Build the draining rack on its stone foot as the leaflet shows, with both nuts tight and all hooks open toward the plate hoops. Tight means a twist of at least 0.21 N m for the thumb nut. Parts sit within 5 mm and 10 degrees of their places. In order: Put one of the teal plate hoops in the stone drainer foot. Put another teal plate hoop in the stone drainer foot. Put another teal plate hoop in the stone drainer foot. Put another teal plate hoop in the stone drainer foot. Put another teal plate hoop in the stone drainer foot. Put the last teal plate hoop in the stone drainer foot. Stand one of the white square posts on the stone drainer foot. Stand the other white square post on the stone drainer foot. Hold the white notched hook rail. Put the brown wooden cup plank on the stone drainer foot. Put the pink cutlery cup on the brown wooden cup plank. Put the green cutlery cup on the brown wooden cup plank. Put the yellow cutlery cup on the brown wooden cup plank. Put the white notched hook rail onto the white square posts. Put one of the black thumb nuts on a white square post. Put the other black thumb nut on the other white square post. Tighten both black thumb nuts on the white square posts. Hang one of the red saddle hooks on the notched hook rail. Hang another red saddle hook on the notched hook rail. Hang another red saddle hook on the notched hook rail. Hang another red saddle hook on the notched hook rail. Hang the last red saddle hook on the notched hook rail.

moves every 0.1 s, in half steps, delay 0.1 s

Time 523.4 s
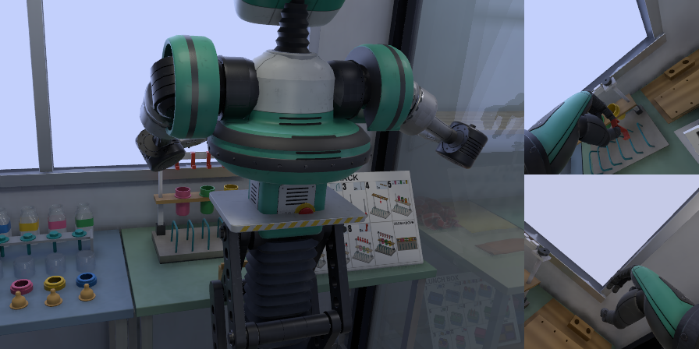C518 R554587649480591536455458579038t515520624i524573626m507573625r491540566l479539560e628567547 L499607621499600501532501405003t515467625i516441626m507456564r490458557l479459552e445578540

L450436580
L454448571
L464464557
L476486537502498501500
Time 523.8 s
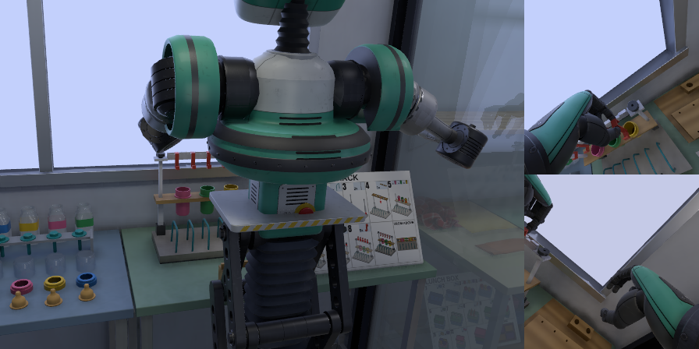C518 R554587649480591536455458579038t515520624i524573626m507573625r491540566l479539560e628567547 L488595637500600500533500406003t515467625i516441626m507456564r490458557l479459552e445568547

L486506521
L495514509
L499512502
hold
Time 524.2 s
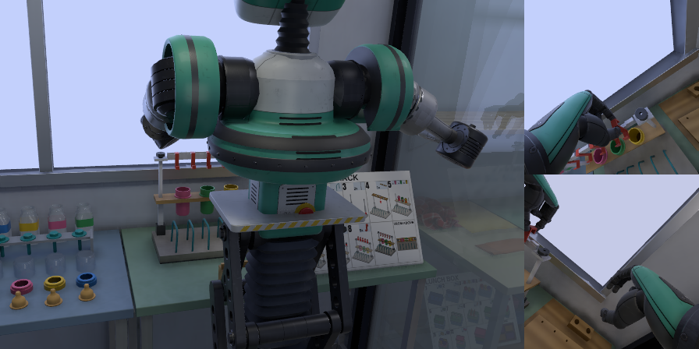C518 R554587649480591536455458579038t515520624i524573626m507573625r491540566l479539560e628567547 L486596641500600501534501406003t515467625i516441626m507456564r490458557l479459552e447566548

L498502499
hold
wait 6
L500504500503500497500
L501510502504502493500
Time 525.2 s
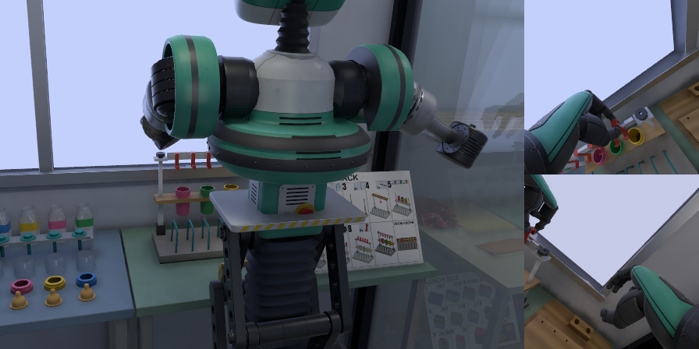C518 R554587649480591536455458579038t515520624i524573626m507573625r491540566l479539560e628567547 L486596641500600501534501406003t515467625i516441626m507456564r490458557l479459552e446566548

L499512504504502493500
L499510504503500495500
L499510504501500496500
L499512504
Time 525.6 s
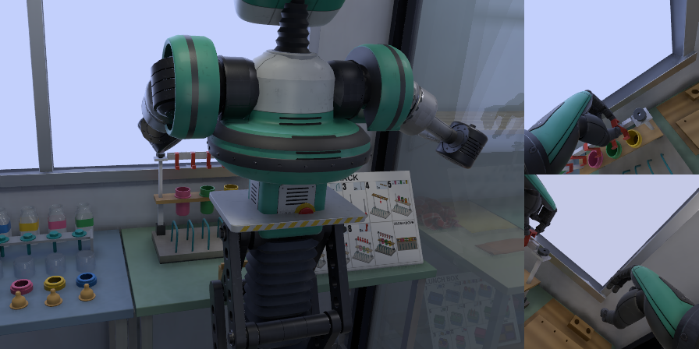C518 R554587649480591536455458579038t515520624i524573626m507573625r491540566l479539560e628567547 L486599642504600504533502406003t515467625i516441626m507456564r490458557l479459552e445568547

L499514502
L500514500
L500512500
L501510498
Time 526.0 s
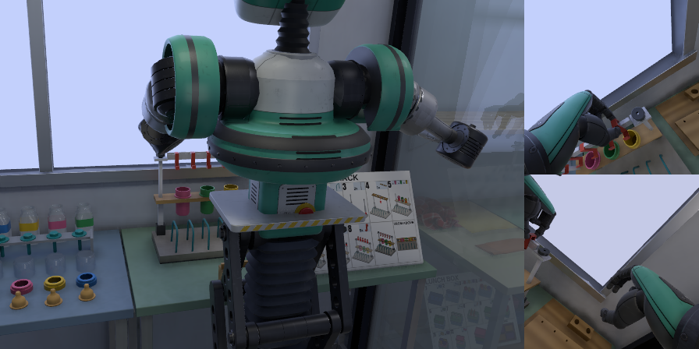C518 R554587649480591536455458579038t515520624i524573626m507573625r491540566l479539560e628567547 L486602643505600504533502406003t515467625i516441626m507456564r490458557l479459552e446569546

hold
hold
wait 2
L498500499
hold
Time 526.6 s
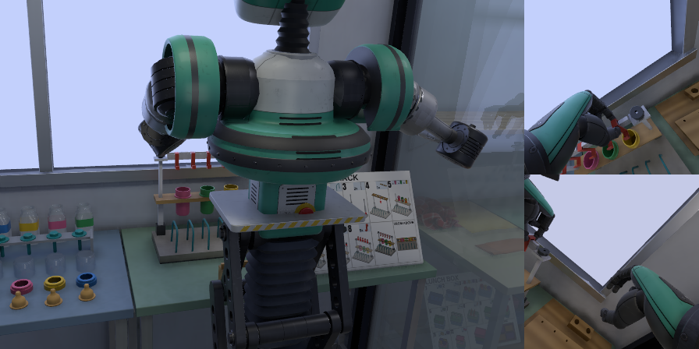C518 R554587649480591536455458579038t515520624i524573626m507573625r491540566l479539560e628567547 L486603643505600504533502406003t515467625i516441626m507456564r490458557l479459552e446570546

L500504500
L500506500
L501510498
L501510498
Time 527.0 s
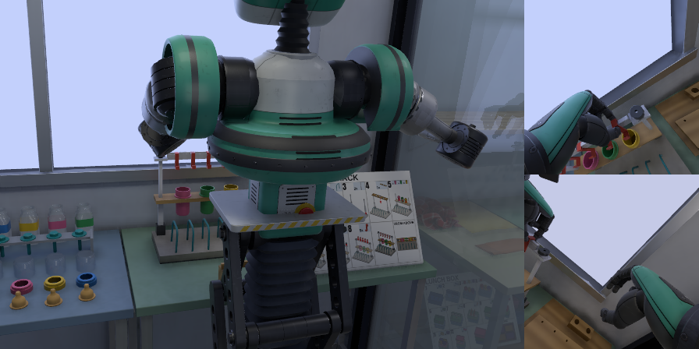C518 R554587649480591536455458579038t515520624i524573626m507573625r491540566l479539560e628567547 L486604643505600504533502406003t515467625i516441626m507456564r490458557l479459552e446570546

L501508498
L500506500
L500502500
hold
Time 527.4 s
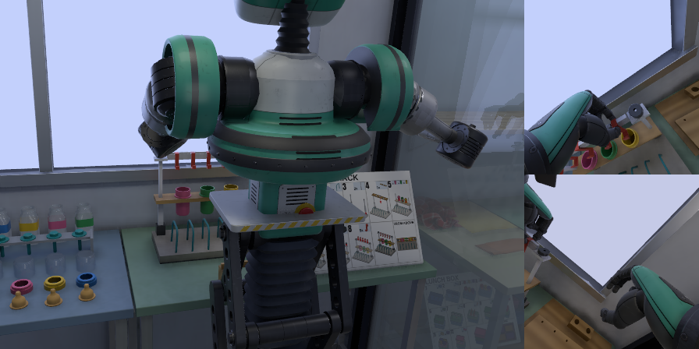C518 R554587649480591536455458579038t515520624i524573626m507573625r491540566l479539560e628567547 L486605642505600504533502406003t515467625i516441626m507456564r490458557l479459552e446571545

hold
hold
Lt501495499i501505499
Lt501500500i500501500
Lt500501500i500499500
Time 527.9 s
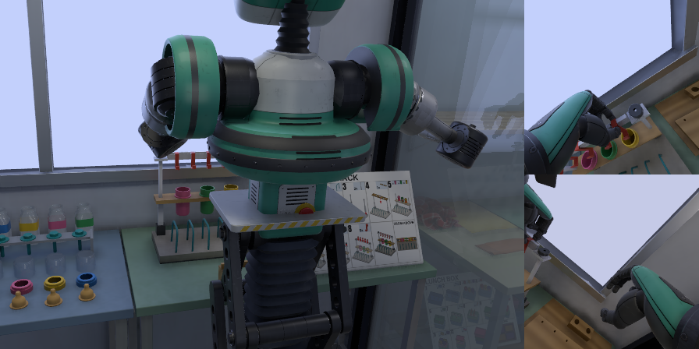C518 R554587649480591536455458579038t515520624i524573626m507573625r491540566l479539560e628567547 L486605642505600504533502406004t515467625i516441626m507456564r490458557l479459552e446571545

Lt500502500i500498500
Lt500502500i500498500
Lt500503500i500497500
Lt500507499i499492499m500501503r500501502l500501502
